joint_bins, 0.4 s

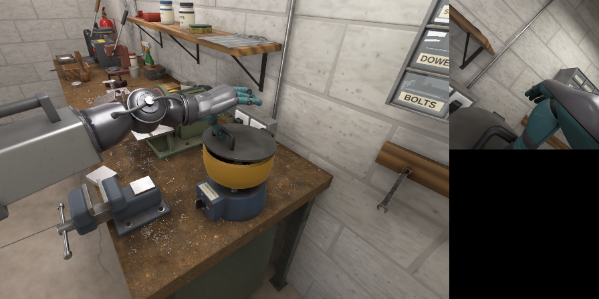R joints 36 94 108 -45 -19 45, 676 -503 297, 45 -53 -72, 48 -55 69, 93, tips 15 -11 122, 21 103 119, 4 105 123, -13 105 119, -28 102 98. Torso joints 688. Camera 176 -551 546, 81 12 -57, 17 -99 2

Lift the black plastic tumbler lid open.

132 149 173 196 103 59 255 128 128 128 128 128 128 128 128 128 128 128 128 128 128 128 128
